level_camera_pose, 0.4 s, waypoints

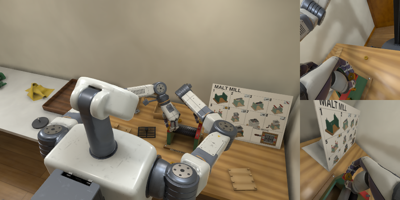R 252 907 918, -1 100 0, 98 1 -21, 17, tips 14 31 124, 23 63 125, 6 63 125, -10 42 56, -21 42 51. L 76 906 878, 1 100 0, -62 1 79, 17, tips 16 -31 124, 24 -64 125, 6 -63 125, -10 -42 56, -22 -42 51. Base. Camera 1780, -2 63 78, 100 3 0
R563727479499600500598501479017t500500500i500500500m500500500r500500500l500500500 L519727469501600500438501579017t500500500i500500500m500500500r500500500l500500500 B500500500

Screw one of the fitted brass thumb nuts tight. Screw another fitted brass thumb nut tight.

R563727479499600500598501480002t505520494i499491497m500491496r499501499 L519726469501600500438501579003t501481494i498509497m500508497r500500501
